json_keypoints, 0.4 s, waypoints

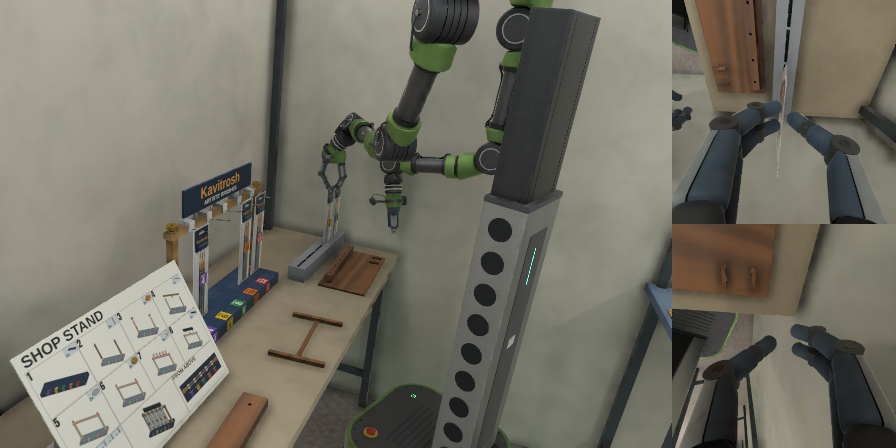R 377 -174 143, 8 -35 -93, 61 -72 33, 16, tips 0 -17 146, 12 16 147, -12 16 147. L 578 -40 265, -2 -1 -100, 94 34 -2, 6, tips 0 12 145, 12 -11 147, -12 -11 147. Base. Camera -550 1321 794, 58 -73 -36, -75 -65 10
{"right": {"points": [367.2, -132.0, 254.9, 366.3, -161.3, 137.2, 388.0, -187.0, 148.8], "thumb": [0.0, -17.0, 145.7], "index": [11.5, 15.7, 146.9], "middle": [-11.5, 15.6, 147.0]}, "left": {"points": [580.7, -39.3, 385.3, 590.6, -36.1, 265.0, 566.3, -44.7, 265.6], "thumb": [0.0, 11.8, 145.3], "index": [11.5, -11.1, 146.9], "middle": [-11.5, -11.0, 146.8]}, "base": [0.0, 0.0, 0.000]}

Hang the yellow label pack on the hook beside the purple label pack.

{"right": {"points": [367.4, -132.2, 254.9, 366.4, -161.2, 137.1, 388.3, -187.2, 148.8], "thumb": [0.0, -17.6, 145.7], "index": [11.5, 15.1, 146.9], "middle": [-11.5, 15.7, 147.0]}, "left": {"points": [580.7, -39.3, 385.3, 587.9, -37.1, 265.1, 569.0, -43.8, 265.6], "thumb": [0.0, 3.1, 142.9], "index": [11.5, -3.3, 144.4], "middle": [-11.5, -3.4, 144.4]}, "base": [0.0, -0.1, 0.000]}
